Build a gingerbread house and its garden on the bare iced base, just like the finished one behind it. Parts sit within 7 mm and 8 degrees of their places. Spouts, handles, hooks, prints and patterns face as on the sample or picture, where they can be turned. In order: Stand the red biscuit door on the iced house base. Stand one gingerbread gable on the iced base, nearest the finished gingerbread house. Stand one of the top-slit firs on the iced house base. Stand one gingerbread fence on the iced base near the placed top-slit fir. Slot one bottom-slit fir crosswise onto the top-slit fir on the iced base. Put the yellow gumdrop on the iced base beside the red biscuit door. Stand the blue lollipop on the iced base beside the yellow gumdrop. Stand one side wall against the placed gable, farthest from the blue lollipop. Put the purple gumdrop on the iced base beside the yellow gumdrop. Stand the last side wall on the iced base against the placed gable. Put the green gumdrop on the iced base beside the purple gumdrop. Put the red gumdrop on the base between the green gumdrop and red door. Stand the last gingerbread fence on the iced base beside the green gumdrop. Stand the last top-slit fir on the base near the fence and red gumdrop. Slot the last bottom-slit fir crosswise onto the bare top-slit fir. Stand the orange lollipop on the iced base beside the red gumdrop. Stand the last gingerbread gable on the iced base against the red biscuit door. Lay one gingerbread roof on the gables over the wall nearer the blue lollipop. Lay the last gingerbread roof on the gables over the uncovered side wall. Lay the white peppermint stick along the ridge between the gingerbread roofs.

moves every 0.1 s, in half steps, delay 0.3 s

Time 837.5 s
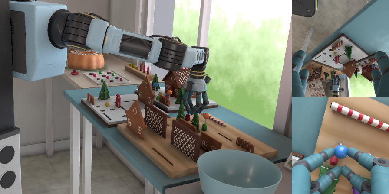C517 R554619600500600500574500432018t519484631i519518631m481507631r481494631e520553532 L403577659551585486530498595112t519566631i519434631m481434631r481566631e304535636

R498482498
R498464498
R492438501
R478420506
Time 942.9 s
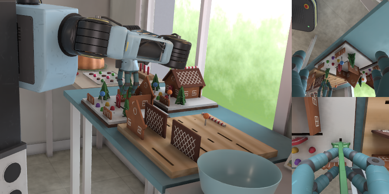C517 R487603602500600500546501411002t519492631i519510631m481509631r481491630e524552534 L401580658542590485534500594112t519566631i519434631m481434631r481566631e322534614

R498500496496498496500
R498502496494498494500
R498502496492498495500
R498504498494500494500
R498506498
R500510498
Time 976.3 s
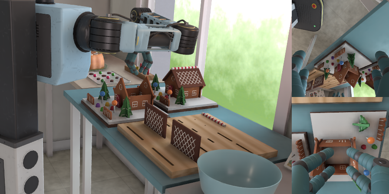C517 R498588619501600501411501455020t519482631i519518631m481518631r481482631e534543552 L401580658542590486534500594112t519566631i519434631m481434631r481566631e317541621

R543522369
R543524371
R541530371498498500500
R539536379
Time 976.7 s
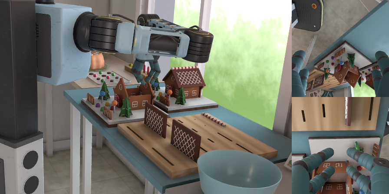C517 R506592597500600501411501455020t519482631i519518631m481518631r481482631e541545529 L401580658542590486534500594112t519566631i519434631m481434631r481566631e317541621

R529546406
R519548436
R508536469
R503520488
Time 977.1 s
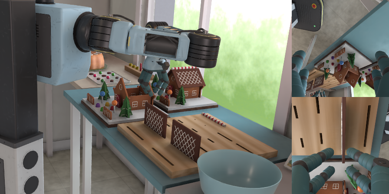C517 R513597576500600501411500455020t519482631i519518631m481518631r481482631e540544504 L401580658542590486534500594112t519566631i519434631m481434631r481566631e317541621

R500506496
hold
hold
hold
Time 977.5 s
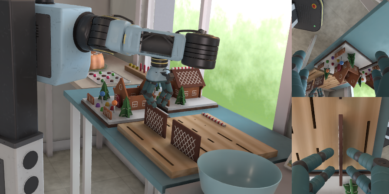C517 R515603568500600500411500454020t519482631i519518631m481518631r481482631e538543495 L401580658542590486534499594112t519566631i519434631m481434631r481566631e317541621

hold
R498500500
R498500502
hold
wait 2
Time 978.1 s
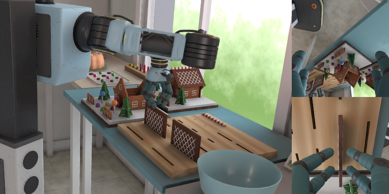C517 R515604568500600500411500454020t519482631i519518631m481518631r481482631e538543495 L401580658542590486533499594112t519566631i519434631m481434631r481566631e317541621

R500514498
R500528496
R500534496
R500530496
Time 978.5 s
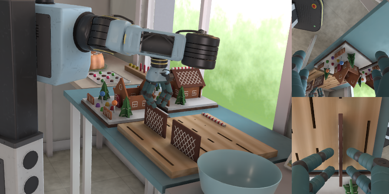C517 R515604568500600500411500454020t519482631i519518631m481518631r481482631e538543495 L401580658542590486533499594112t519566631i519434631m481434631r481566631e317541621

R498520498
hold
R498502498502500500500
hold
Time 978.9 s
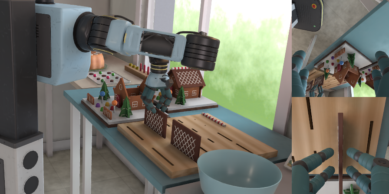C517 R515609568500600499411500454020t519482631i519518631m481518631r481482631e538544496 L401580658542590486533499594112t519566631i519434631m481434631r481566631e317541621

hold
Rt500504500i500496500m500495500r500505500
hold
Ri500496500m500495500r500505500
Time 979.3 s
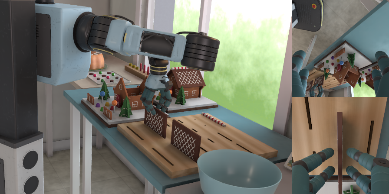C517 R515610568500600500411500454020t519482631i519518631m481518631r481482631e538544496 L401580658542590486533499594112t519566631i519434631m481434631r481566631e317541621

Rt500504500i500496500m500495500r500505500
Rt500504500i500496500m500495500r500505500
Ri500496500m500495500r500505500
Rt500504500i500496500m500495500r500505500
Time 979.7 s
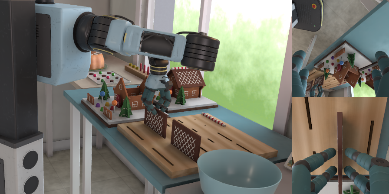C517 R515610568500600500411500454013t519486631i519515631m481514631r481487631e538544495 L401580658542590486533499594112t519566631i519434631m481434631r481566631e317541621

Rt500504501i500496501m500499500r500500499
Rt500500501i500500501m500498499r500502499
Rt500502499i500495498m500492497r500507497
Rt500506496i500489494m500486493r500513494
Rt500509495i500485492m500483492r500516493
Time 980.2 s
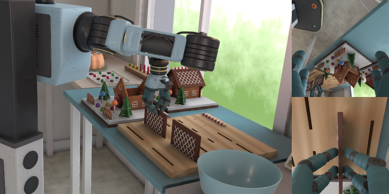C517 R515610568500600500411500454004t519490631i519511631m481510632r481490632e538544495 L401580658542590486533499594112t519566631i519434631m481434631r481566631e317541621

R500496498i500487494
R500482498i500488494m500485493
R500462498
R500434498
R500410500
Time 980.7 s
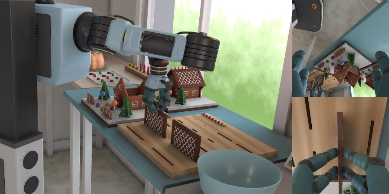C517 R515610568500600500411500454002t519491630i519509630m481509631r481491631e538544495 L401580658542590486533499594112t519566631i519434631m481434631r481566631e317541621

R498386504
R495376510
R490382525502494502500
R485402541506484504500e516484551 Le500500502
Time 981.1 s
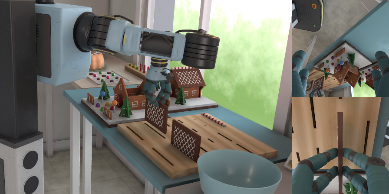C517 R515600568500600500411500455002t519491630i519509630m481509631r481491631e538542495 L401580658542590486534499594112t519566631i519434631m481434631r481566631e317541621

R484430551513472507500
R482454555517464507500
R482472555521460507500
R482484555523458506500
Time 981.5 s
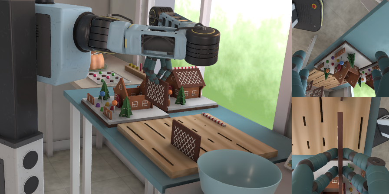C517 R514581572500600502412501452002t519491630i519509630m481509631r481491631e539540500 L401580658542590486533499594112t519566631i519434631m481434631r481566631e317541621

R482490557525458506500
R480494558524458504500
R480496560526458502500
R480496560526458500500
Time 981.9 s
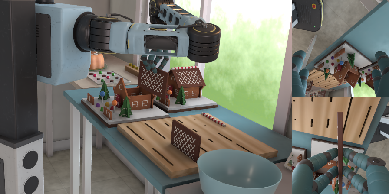C517 R511574582494599512425503434002t519491630i519509630m481509631r481491631e541539506 L401580658542590486533499594112t519566631i519434631m481434631r481566631e317541621

R480496560526458500500
R482496557528458498500
R482498557528460496500
R482498557530460496500
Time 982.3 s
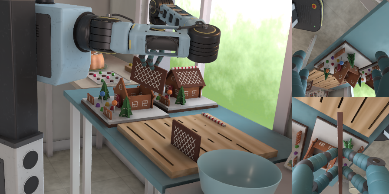C517 R507574593488596523444512418002t519491630i519509630m481509631r481491631e542540511 L401580658542590486533499594112t519566631i519434631m481434631r481566631e317541621

R480496560530462494500
R480496560530462494500
R480496560531462492500
R480498558531462492500e500508522
